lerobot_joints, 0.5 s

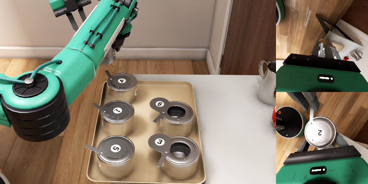R joints 89 66 -84 95 111 -81 123, 595 -362 125, 4 42 -90, 100 -9 1, 85. L joints 94 -12 -83 65 87 -78 -41, 590 -272 163, 14 -30 -94, 86 -43 27, 20. Torso joints 521. Camera 74 -1050 663, 54 56 -63, 72 -69 0
{"right_j1.pos": 89.4, "right_j2.pos": 66.3, "right_j3.pos": -83.8, "right_j4.pos": 95.2, "right_j5.pos": 110.8, "right_j6.pos": -81.0, "right_j7.pos": 123.4, "right_grip.pos": 78, "left_j1.pos": 94.3, "left_j2.pos": -12.0, "left_j3.pos": -82.5, "left_j4.pos": 65.0, "left_j5.pos": 86.7, "left_j6.pos": -78.4, "left_j7.pos": -40.9, "left_grip.pos": 18, "t1.pos": 520.6}

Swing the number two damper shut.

{"right_j1.pos": 89.0, "right_j2.pos": 66.0, "right_j3.pos": -83.2, "right_j4.pos": 90.0, "right_j5.pos": 111.3, "right_j6.pos": -83.0, "right_j7.pos": 118.9, "right_grip.pos": 71, "left_j1.pos": 98.9, "left_j2.pos": -14.1, "left_j3.pos": -81.8, "left_j4.pos": 63.4, "left_j5.pos": 89.5, "left_j6.pos": -85.8, "left_j7.pos": -17.4, "left_grip.pos": 27, "t1.pos": 520.9}
